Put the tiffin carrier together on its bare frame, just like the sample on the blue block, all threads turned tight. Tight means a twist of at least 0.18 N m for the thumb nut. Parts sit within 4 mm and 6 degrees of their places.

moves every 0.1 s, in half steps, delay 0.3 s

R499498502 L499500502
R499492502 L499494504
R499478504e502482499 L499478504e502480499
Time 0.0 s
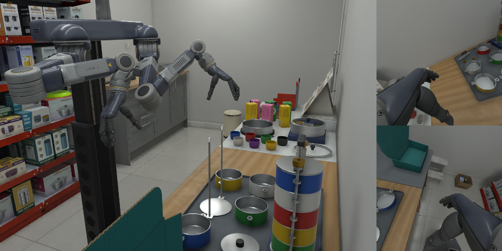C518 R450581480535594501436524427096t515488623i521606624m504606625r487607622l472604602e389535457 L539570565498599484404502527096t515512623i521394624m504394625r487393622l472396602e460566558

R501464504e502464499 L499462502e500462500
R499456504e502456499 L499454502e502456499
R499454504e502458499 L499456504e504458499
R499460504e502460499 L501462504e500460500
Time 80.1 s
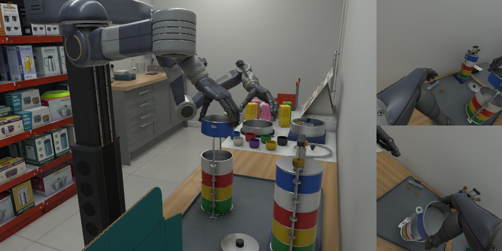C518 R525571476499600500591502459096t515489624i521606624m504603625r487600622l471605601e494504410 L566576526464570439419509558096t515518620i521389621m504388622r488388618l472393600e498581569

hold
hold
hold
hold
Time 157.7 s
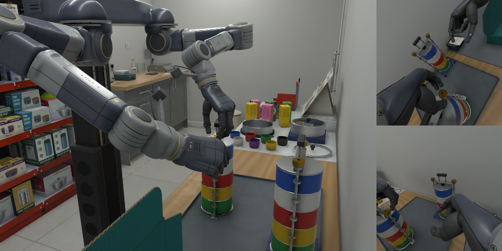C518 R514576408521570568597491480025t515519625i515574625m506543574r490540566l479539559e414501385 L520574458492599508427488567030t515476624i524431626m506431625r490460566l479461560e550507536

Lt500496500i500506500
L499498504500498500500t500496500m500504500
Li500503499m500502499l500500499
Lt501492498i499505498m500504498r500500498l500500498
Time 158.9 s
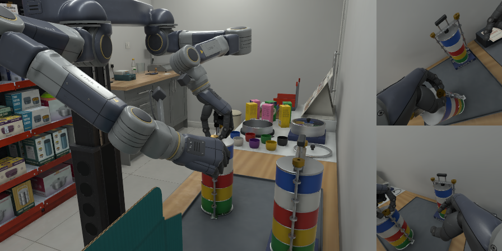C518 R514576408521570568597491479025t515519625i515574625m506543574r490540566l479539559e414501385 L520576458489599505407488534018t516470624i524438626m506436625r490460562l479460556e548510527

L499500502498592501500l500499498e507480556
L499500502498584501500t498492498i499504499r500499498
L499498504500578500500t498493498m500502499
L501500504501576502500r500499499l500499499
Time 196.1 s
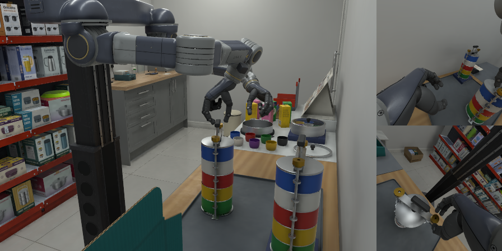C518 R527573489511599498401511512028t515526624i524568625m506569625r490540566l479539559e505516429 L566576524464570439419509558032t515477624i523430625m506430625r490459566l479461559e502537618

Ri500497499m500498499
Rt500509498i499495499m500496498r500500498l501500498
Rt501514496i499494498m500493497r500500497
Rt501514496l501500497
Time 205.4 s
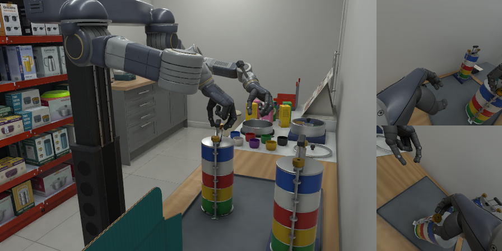C518 R527577489490599503596511475029t515525624i524568625m506570625r490542558l478541553e497524415 L566576524464570439419509558032t515477624i523430625m506430625r490459566l479461559e502537618

R498496499500468500500e485488477
R500490500501424502500r500500502
R500486500501402502500r500500502l501500501e455474440
R498482501500398500500r500500502e456470446
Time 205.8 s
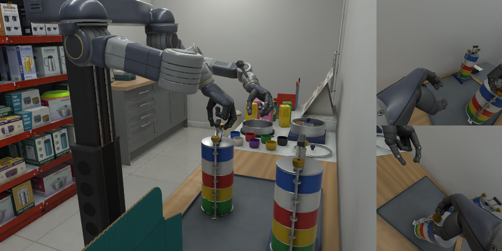C518 R527576488489599503596511475030t515525624i523569625m506570625r490541562l478540557e497524416 L566576524464570439419509558032t515477624i523430625m506430625r490459566l479461559e502537618

R497486503501404498500r500500502e470442465
R497494505501414498500l500499501e484422479 Le502500499
R499498504502420499500e492442494 Le502502499
R501496502502422499500
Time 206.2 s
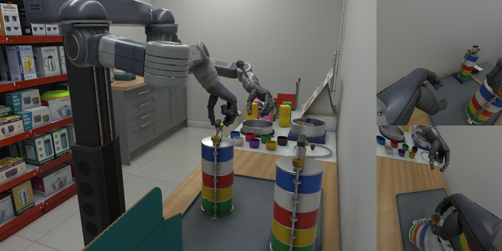C518 R528574489488599495591513539030t515525624i523569625m506570625r490540565l479540559e489518404 L566576524464570439419509558032t515477624i523430625m506430625r490459566l479461559e502537618

R498498501502422499500
R496500499500418500500e514540513
R495500497500410500500
R495498497500402500500
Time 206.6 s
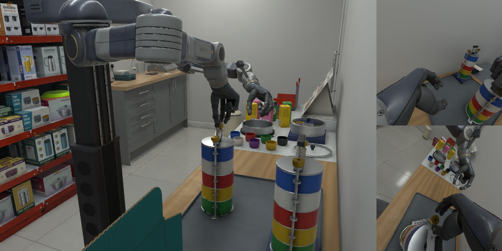C518 R528573489494599490550512586030t515525624i523569625m506570625r490540566l478539560e486507402 L566576524464570439419509558032t515477624i523430625m506430625r490459566l479461559e502537618

R495500497500396500500e543522551
R495502495500394500500
R495508495500394500500e547506566
R495514495500394500500e543496567
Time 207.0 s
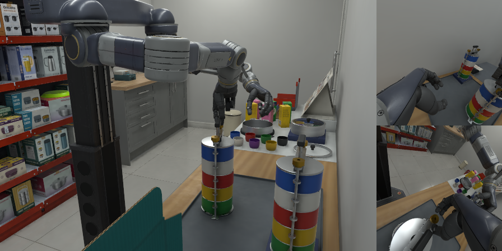C518 R528573489502599488485512598030t515525624i523569625m506570625r490540566l478539560e491517407 L566576524464570439419509558032t515477624i523430625m506430625r490459566l479461559e502537618

R496512495499394498500e540494570
R497510497499404498500t500504501i500496501m500495500e532494564
R496506499500444500500e519494540
R498500499500482500500t500504500i500495500m500495500
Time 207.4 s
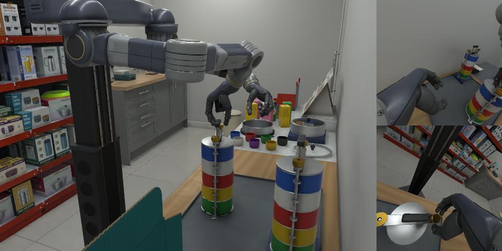C518 R528575489509599493418511556030t515525624i523569625m506570625r490540566l478539560e501518420 L566576524464570439419509558032t515477624i523430625m506430625r490459566l479461559e502537618

Rm500499499
R497500497t501507498i500496499m500496499r500500499l500501499
Rt501512497i500494498m500494498r500500497l501500497
Rt501514496i499492498m500493498
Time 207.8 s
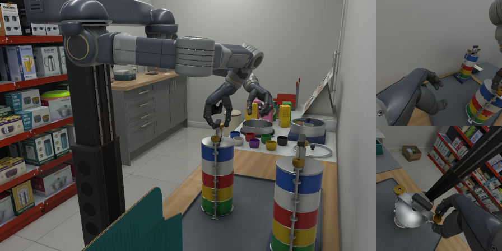C518 R528576489511599498402511514023t515528625i523566626m506565626r490540566l478539560e505517429 L566576524464570439419509558032t515477624i523430625m506430625r490459566l479461559e502537618

Rm500493497r500500497l501501497
R498498499500510500500r500500497l501501497
R498498499500550500500
R498500499499590498500t501511497i499494498r500500497l500500498e473512445
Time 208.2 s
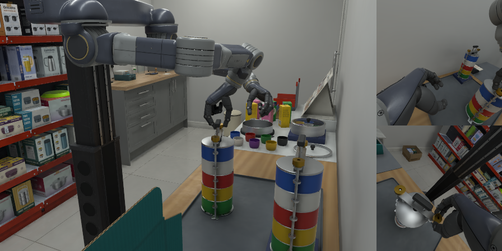C518 R528576489511599498402511514018t515531624i524563625m506565625r490540563l479539557e505517429 L566576524464570439419509558032t515477624i523430625m506430625r490459566l479461559e502537618

R498500499499604498500t501510497r500500497l500500498
R498500499502606499500l500500498e456506431
R498498501502606499500i499495499m500494498r500501498l500501498
R499498498500606500500e453494440
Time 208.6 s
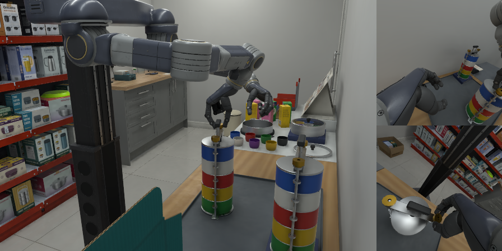C518 R528576488510599494413512548018t515531624i524563625m506565625r490540560l479540555e501518422 L566576524464570439419509558032t515477624i523430625m506430625r490459566l479461559e502537618

R499500498499602498500
R499500498499598498500r499501499l500501499e464466458
R499500498501590498500
R499500496499580498500t502509498
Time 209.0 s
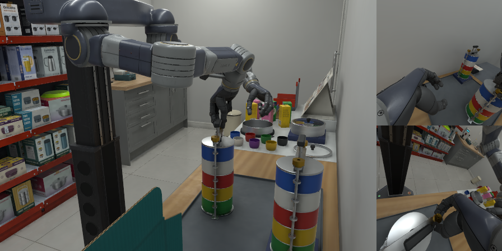C518 R528576488502599488476512596018t514531624i523563625m507565625r490541558l479541552e492519408 L566576524464570439419509558032t515477624i523430625m506430625r490459566l479461559e502537618

R497500497500576500500i499495498r500501499
R498500499500578500500e500504500 Le502500499
R498500499500580500500r500501499e503554503
R497500497500584500500
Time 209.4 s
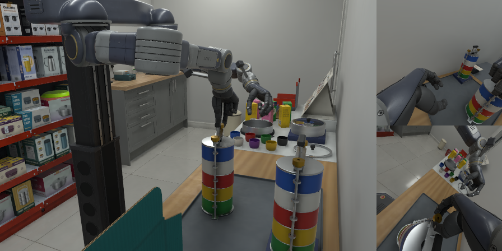C518 R528576488495599489542512590018t515531624i523563625m507565625r490542557l478542551e486511401 L566576524464570439419509558032t515477624i523430625m506430625r490459566l479461559e502537618

R497500497500590500500
R497500497500596500500
R498500499500602500500
R497500497498592501500t501507498i500497499m500496499e548514564
